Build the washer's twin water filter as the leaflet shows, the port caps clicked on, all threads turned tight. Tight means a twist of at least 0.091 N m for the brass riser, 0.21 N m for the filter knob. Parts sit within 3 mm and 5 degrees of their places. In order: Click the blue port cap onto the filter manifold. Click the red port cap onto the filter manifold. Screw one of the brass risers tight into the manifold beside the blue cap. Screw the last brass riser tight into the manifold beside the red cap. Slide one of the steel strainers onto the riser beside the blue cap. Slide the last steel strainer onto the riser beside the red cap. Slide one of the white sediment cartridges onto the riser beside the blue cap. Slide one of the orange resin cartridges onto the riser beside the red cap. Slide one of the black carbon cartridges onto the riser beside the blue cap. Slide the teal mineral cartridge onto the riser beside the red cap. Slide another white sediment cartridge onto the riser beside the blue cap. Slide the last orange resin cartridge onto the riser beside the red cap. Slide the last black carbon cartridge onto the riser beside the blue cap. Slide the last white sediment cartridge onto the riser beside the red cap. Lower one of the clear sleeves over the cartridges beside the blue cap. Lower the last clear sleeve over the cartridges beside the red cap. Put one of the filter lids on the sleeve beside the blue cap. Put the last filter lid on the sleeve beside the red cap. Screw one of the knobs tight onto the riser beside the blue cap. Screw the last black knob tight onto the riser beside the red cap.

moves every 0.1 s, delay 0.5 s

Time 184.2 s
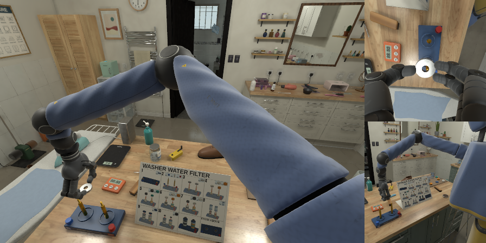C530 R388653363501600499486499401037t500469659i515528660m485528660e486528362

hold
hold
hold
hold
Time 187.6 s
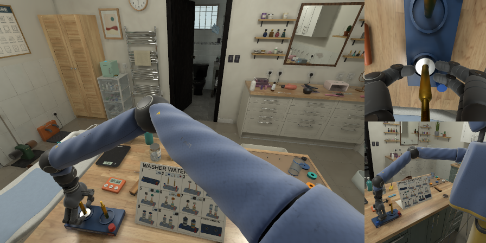C530 R380693362500600500487500401044t500465659i515532661m485532660e477556359

R501445499
R507438501e512459504
R514437503e519457506
R526441507e530461511
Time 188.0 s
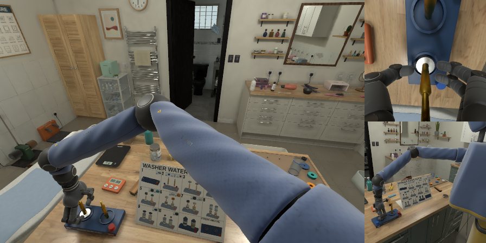C530 R381687362500600500487500401047t500464659i515534661m485534660e478552360

R539448511499501500500e541466514
R548455514499502500500e548470516
R553461515499502499500e552474515
R555465516499502499500e553476513
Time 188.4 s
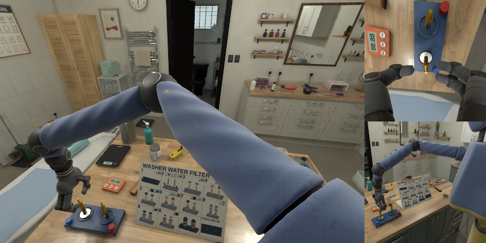C530 R383662363500600501487500401047t500464659i515534661m485534660e485534363

R558471516499503499500e556480512
R559473517
R560475517500502499500
R560478516499503499500
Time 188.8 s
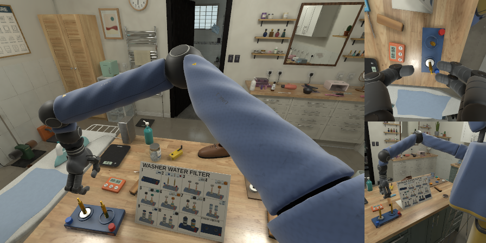C530 R406639370499600500485500401047t500464659i515534661m485534660e506519370

R560480517499503499500e557487501
R562483517e557488498
R562484516500502499500e558491496
R563487515500503499500e559495495
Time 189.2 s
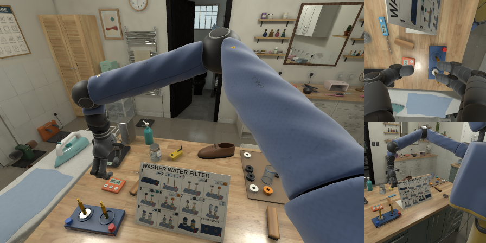C530 R428630377499600501482500402047t500464659i515534661m485534660e532511374

R563490514500503499500e558497493
R564493513500503499500e557500491
R564495512e557502488
R564498511500502499500e556504486
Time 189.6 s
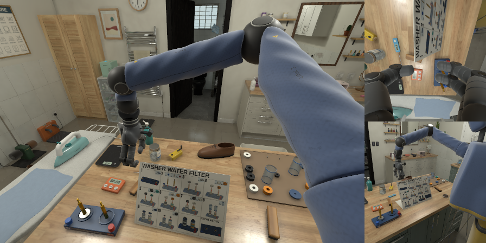C530 R455622385499600500478500402047t500464659i515534661m485534660e559504374

R565500510500503499500e555507484
R565502509500503499500e554509482
R564504508500503499500e552510481
R564506507500503499500e551512479
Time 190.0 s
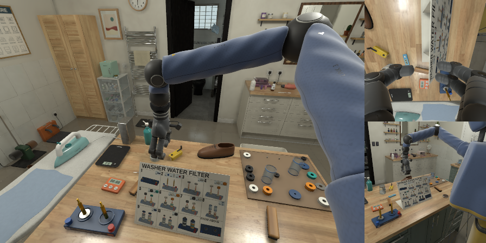C530 R483619392499600500475500403047t500464659i515534661m485534660e586504370

R563508507500503499500e549514478
R564510506500503499500e548516476
R563510505500503499500e546517474
R563513504e544519473
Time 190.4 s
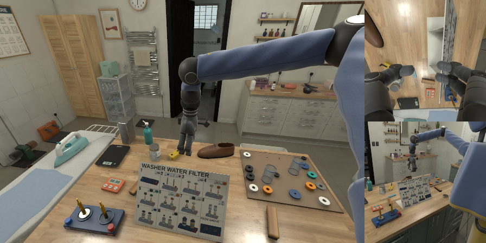C530 R512620396499600500470500404047t500464659i515534661m485534660e611506361

R563514504500502499500e541520473
R563515504500503499500e539520472
R563517503501503499500e537521471
R562517503501503499500e534522471
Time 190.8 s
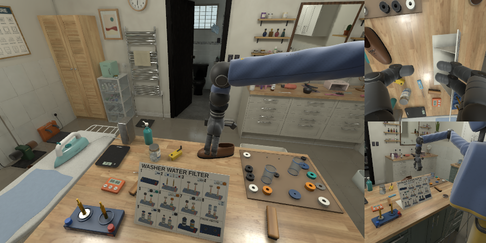C530 R541625400499600500466499406047t500464659i515534661m485534660e633513350

R562518502501503499500e531522472
R561520501501503499500e528523472
R561521501500503499500e525522472
R561521501500502499500e522522474
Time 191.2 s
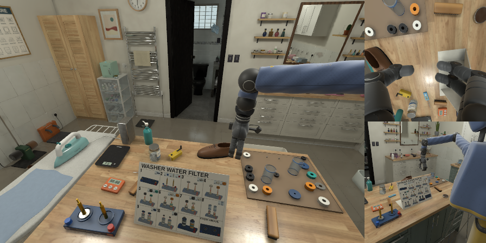C530 R569633403499600500463499407047t500464659i515534661m485534660e651522337

R561521501501502499500e520521475
R561521500501503498500e518519477
R561522500501503498500e515518479
R561522501501503499500e513516481
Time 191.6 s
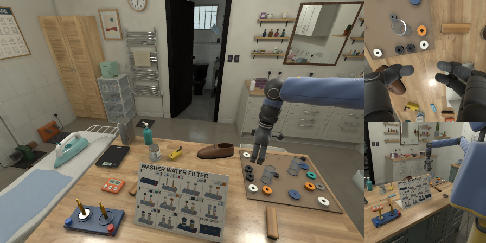C530 R596642404499600499459499409047t500464659i515534661m485534660e664531324

R561522501
R561521501501502499500
R561521501501503499500
R561521502
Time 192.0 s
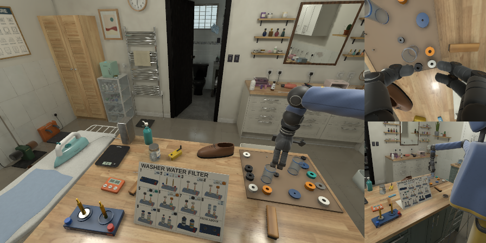C530 R624653405499600499456499410047t500464659i515534661m485534660e673540313

R561521502501502499500
R561521501501503498500e497503504
R560521501e495501510
R558520502501502499500e493502515
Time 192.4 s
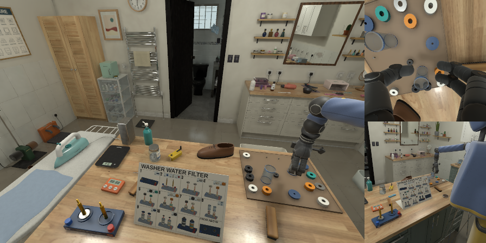C530 R655665407499600499452499412047t500464659i515534661m485534660e677547306

R553522501e490503519
R537522501501501499500
R521519501
R508511501
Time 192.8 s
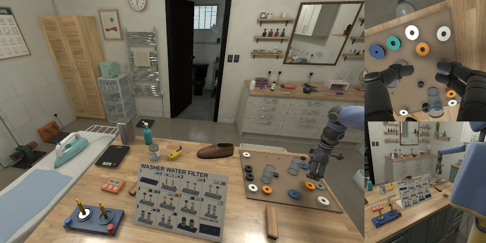C530 R678674408499600499450499413047t500464659i515534661m485534660e677548306

R501503500
hold
hold
hold
